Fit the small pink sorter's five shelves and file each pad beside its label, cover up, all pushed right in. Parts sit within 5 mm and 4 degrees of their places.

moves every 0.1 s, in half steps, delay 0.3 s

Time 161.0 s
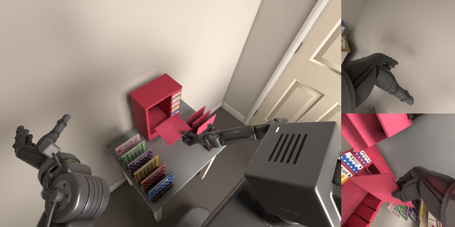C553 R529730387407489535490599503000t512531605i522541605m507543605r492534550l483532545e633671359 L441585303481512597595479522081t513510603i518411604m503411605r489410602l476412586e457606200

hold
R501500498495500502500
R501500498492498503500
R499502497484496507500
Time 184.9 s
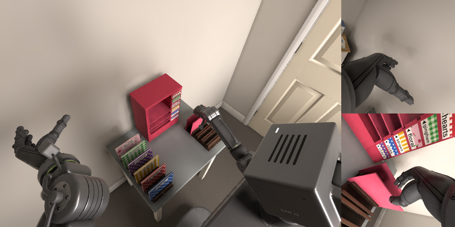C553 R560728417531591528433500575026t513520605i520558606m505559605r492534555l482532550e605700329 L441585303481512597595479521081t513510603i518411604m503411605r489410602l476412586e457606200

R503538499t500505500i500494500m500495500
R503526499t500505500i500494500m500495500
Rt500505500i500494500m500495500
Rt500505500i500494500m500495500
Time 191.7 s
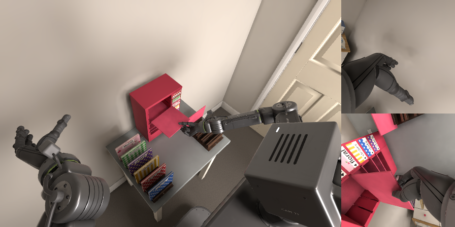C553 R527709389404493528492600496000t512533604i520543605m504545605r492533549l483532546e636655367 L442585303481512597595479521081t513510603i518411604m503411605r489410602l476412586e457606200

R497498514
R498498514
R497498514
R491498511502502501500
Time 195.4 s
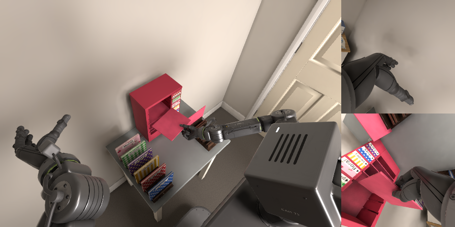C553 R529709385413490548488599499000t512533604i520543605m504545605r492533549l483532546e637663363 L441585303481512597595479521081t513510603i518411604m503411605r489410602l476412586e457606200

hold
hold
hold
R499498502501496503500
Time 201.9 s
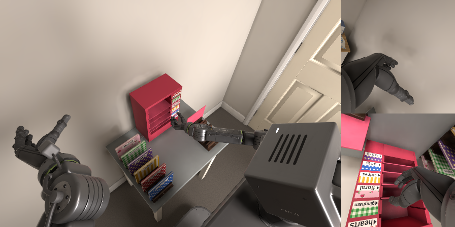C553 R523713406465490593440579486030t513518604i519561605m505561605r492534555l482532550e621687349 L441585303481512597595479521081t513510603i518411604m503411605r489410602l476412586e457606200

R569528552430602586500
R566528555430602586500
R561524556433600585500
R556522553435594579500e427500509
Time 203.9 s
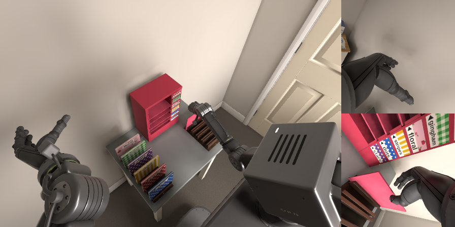C553 R553731426532591528434500575023t513522604i519557605m505557605r492534555l482532550e596698335 L441585303481512597595479521081t513510603i518411604m503411605r489410602l476412586e457606199

Rt500504500i500496500m500496500
Ri500496500m500496500
Rt500504500i500496500m500496500
Rt500504500i500496500m500496500
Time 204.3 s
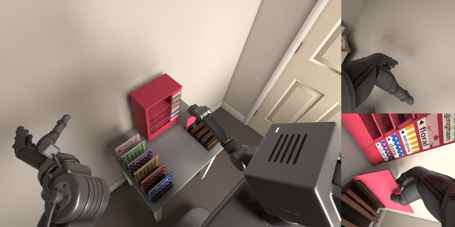C553 R553737426532590529433500575015t513525604i519552605m505552605r492534555l482532550e597697336 L441585303481512597595479521081t513510603i518411604m503411605r489410602l476412586e457606199

Rt500504500i500496500m500496500
Rt500504500i500495500m500496500
Rt499504500i500495500m500496500
Rt500503499i500498499m500499499
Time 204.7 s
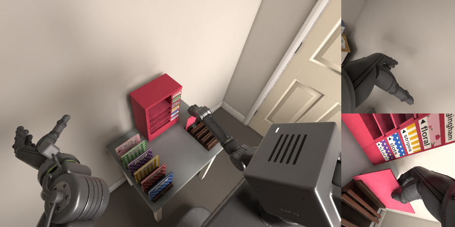C553 R553738426532590529433500575005t513529604i520548605m505547605r492534555l482532550e597697335 L441585303481512597595479521081t513510603i518411604m503411605r489410602l476412586e457606199

Rt501511495i499496497m500496497r500500499l500501499
Rt502520491i498493496m500493495r500500497l500500498
Rt503521491i498491496m500491495l501500498
Rl501500498
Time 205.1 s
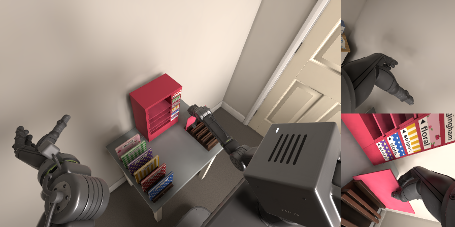C553 R553738426532590529433500575001t513531605i520545605m505545605r492534555l482532550e598697335 L441585303481512597595479521081t513510603i518411604m503411605r489410602l476412586e457606199

Rt502519492r500500498l501500498
Rr500500498l501499498
hold
Rm497491495
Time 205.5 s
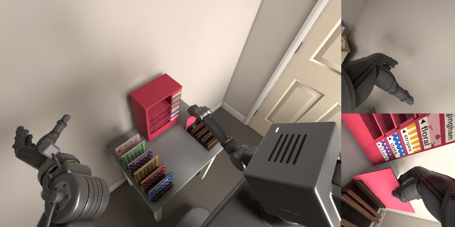C553 R553738426532590529433500575000t513533604i520545605m507545604r492533552l483533547e598697335 L441585303481512597595479521081t513510603i518411604m503411605r489410602l476412586e457606199

hold
hold
hold
hold
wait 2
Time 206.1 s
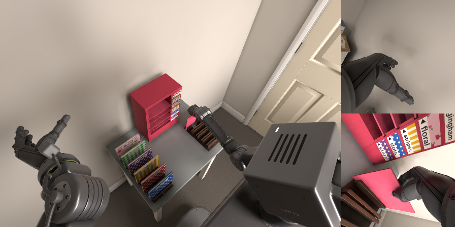C553 R553738426532590529433500575000t513533604i520545605m504545604r492533551l483532546e598697335 L441585303481512597595479521081t513510603i518411604m503411605r489410602l476412586e457606199

hold
R501486498
R498470495
R493446491
R488428486500498500500
R488420478500480496500
R491420470500460489500
R497430460502434479500
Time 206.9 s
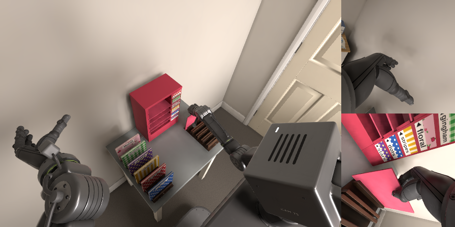C553 R552734426532591529433500575000t513533604i520545605m504545604r492533551l483532546e598697335 L441585303481512597595479521081t513510603i518411604m503411605r489410602l476412586e457606199

R503438451501414470500
R507450442502400460500
R509458437504394448500e599456554
R509468430509394437500e608430575
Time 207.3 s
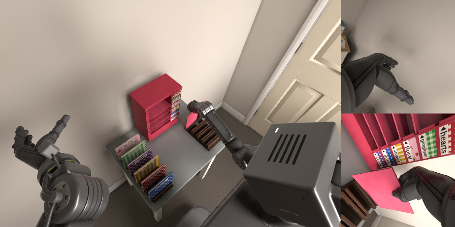C553 R551722422531589534422503563000t513533604i520545605m504545604r492533551l483532546e602697337 L441585303481512597595479521081t513510603i518411604m503411605r489410602l476412586e457606199

R511476427516396429500e609402593
R513484421527402425500e599384595
R517492418540408424500e580392579
R517496416555414430500e561420547
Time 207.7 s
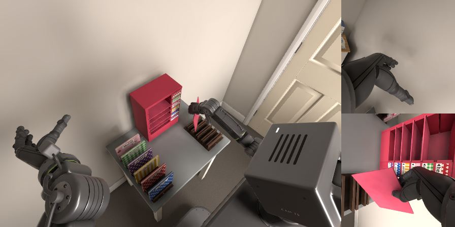C553 R551715413528580553404524516000t513533604i520545605m504545604r492533551l483532546e617691344 L442585303481512597595479521081t513510603i518411604m503411605r489410602l476412586e457606199

R512496418568416439500
R504492422577414454500
R496488427582410465500e556480480
R486484434582406475500
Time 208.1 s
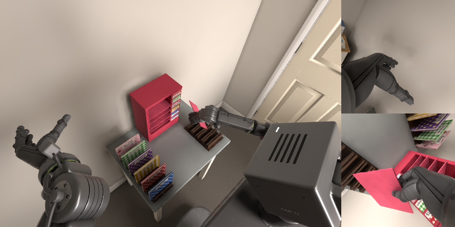C553 R552712402522555580423561479000t513533604i520545605m504545604r492533551l483532546e630676357 L441585303481512597595479521081t513510603i518411604m503411605r489410602l476412586e457606199

R478480443577402480500
R468476457570398483500
R459472468561396482500
R449470483550400479500
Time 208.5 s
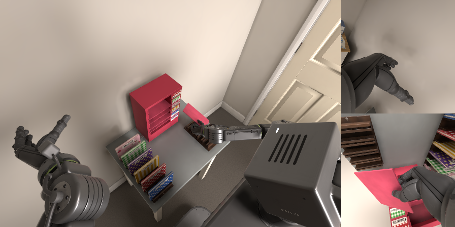C553 R551709392487515598450584481000t513533604i520545605m504544604r492533551l483532546e639671355 L441585303481512597595479521081t513510603i518411604m503411605r489410602l476412586e457606200

R441470495538406477500
R438468509528418475500
R437468517521430474500
R443468522514444476500
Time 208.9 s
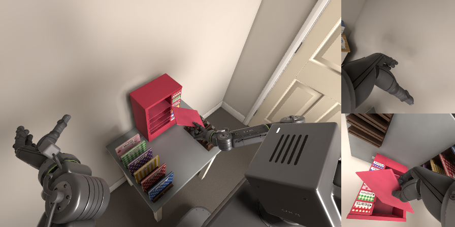C553 R543704385438486577466594489000t513533604i520545605m504544604r492533551l483532546e646663357 L442585303481512597595479521081t513510603i518411604m503411605r489410602l476412586e457606200

R450472521510458480500
R468478515505474487500
hold
hold
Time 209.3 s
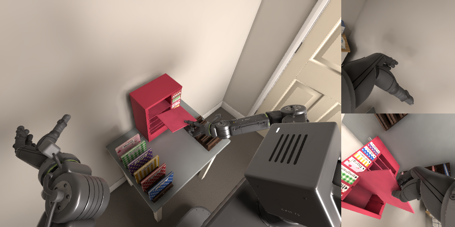C553 R532700386411489544484598492000t513533604i520545605m504544604r492533551l483532546e642654364 L441585303481512597595479522081t513510603i518411604m503411605r489410602l476412586e457606200

hold
hold
hold
R500500500506500500500
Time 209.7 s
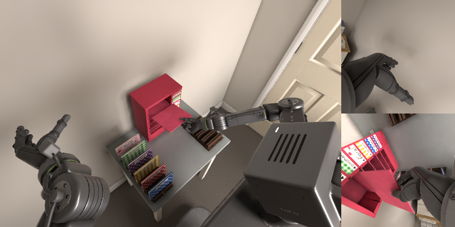C553 R528698387406493533490599493000t513533604i520545605m504544604r492533551l483532546e639649368 L441585303481512597595479521081t513510603i518411604m503411605r489410602l476412586e457606200

R501500498512500503500
R502502496518498503500
R502502496522498505500
R502502496522498505500
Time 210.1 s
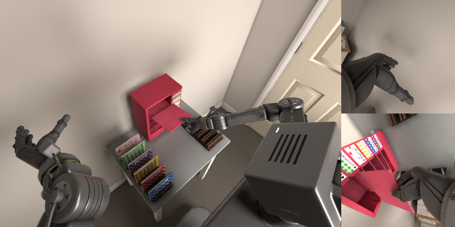C553 R528698387406493533491599494000t513533604i520545605m504544604r492533551l483532546e639649368 L441585303481512597595479521081t513510603i518411604m503411605r489410602l476412586e457606200

R502502496520500504500
hold
hold
hold
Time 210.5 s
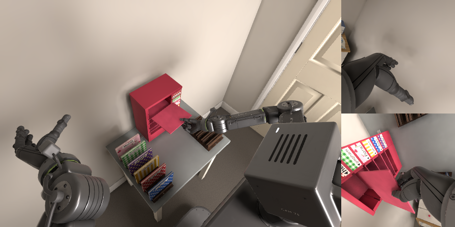C553 R528698387406488531489599505000t513533604i520545605m504544604r492533551l483532546e639652366 L442585303481512597595479521081t513510603i518411604m503411605r489410602l476412586e457606200

hold
hold
R500498500502500501500
R497500501501500503500
R494500504503502503500
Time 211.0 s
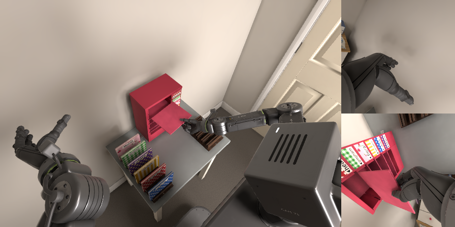C553 R528699387406486531488599509000t513533604i520545605m504544604r492533551l483532546e640654366 L441585303481512597595479521081t513510603i518411604m503411605r489410602l476412586e457606200

R493500506
R492498508
R492498510
R491498511
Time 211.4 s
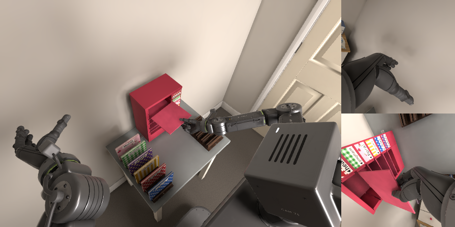C553 R527699387406484531487599510000t513533604i520545605m504544604r492533551l483532546e639655365 L441585303481512597595479521081t513510603i518411604m503411605r489410602l476412586e457606200

R491498511
R493498512
R497498514
R497498514
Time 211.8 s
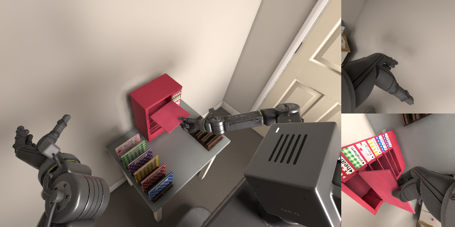C553 R526699389406484532487599510000t513533604i520545605m504544604r492533551l483532546e638656366 L441585303481512597595479521081t513510603i518411604m503411605r489410602l476412586e457606200

R497498514
R491498511499502502500
R485498509499504502500
R480498507500508500500
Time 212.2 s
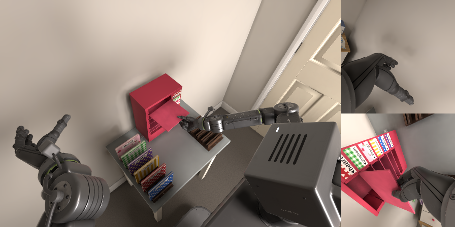C553 R525699392407484532487599511000t513533604i520545605m504544604r492533551l483532546e637656367 L441585303481512597595479521081t513510603i518411604m503411605r489410602l476412586e457606200

R476498505500510500500
R476498505500510500500
R478498506500508500500
R485498505502506501500
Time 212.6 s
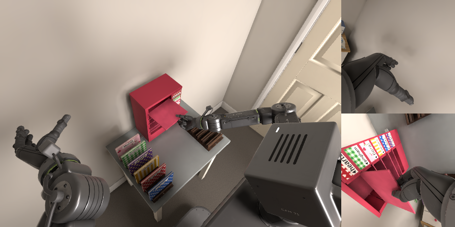C553 R522698393407484534486599511000t513533604i520545605m504544604r492533551l483532546e635657367 L441585303481512597595479521081t513510603i518411604m503411605r489410602l476412586e457606200

hold
hold
hold
R501498498
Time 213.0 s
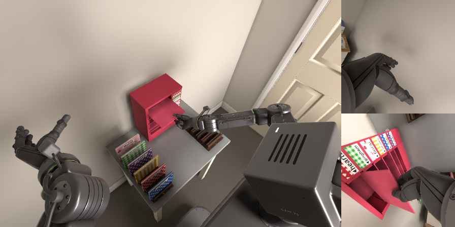C553 R519698395409484538487599511000t513533604i520545605m504544604r492533551l483532546e631659368 L441585303481512597595479521081t513510603i518411604m503411605r489410602l476412586e457606200

hold
R499498502
R492498510
R482498523
R466498540
R454500554
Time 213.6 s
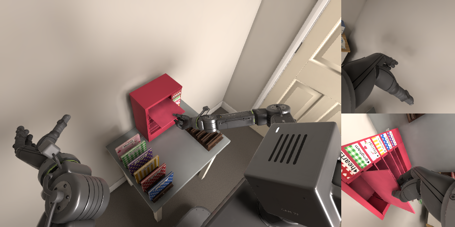C553 R519698395409483538487598512000t513533604i520545605m504544604r492533551l483532546e630660368 L441585303481512597595479521081t513510603i518411604m503411605r489410602l476412586e457606199

R442498567
R438498572
R439498568
R447498560
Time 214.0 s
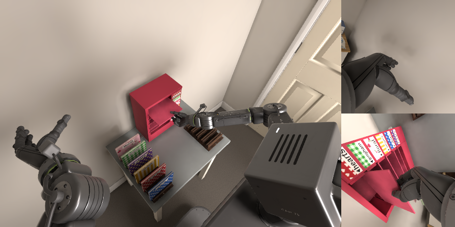C553 R514698400409483538487598512000t513533604i520545605m504544604r492533551l483532546e626660370 L442585303481512597595479521081t513510603i518411604m503411605r489410602l476412586e457606200

R459496546
R471496533
R483498521
R490498513
